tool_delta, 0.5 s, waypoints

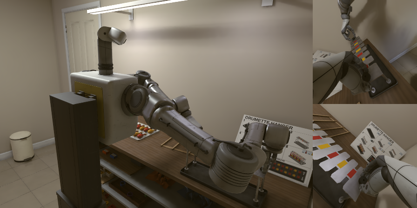R 493 515 800, -2 100 -1, 50 2 87, 19, tips 16 33 134, 26 69 135, 7 68 135, -10 45 62. L 212 514 1046, -2 100 2, -76 -2 65, 34, tips 14 -25 134, 25 -76 136, 7 -76 135, -11 -43 70. Base. Camera 691, 0 27 96, 100 -2 0

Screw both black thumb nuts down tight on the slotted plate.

R500500500498500622499t500499500i500500499m500501500r500500501 L500497500502501384490t501495500i500506500m500505500r500500500 B500500500
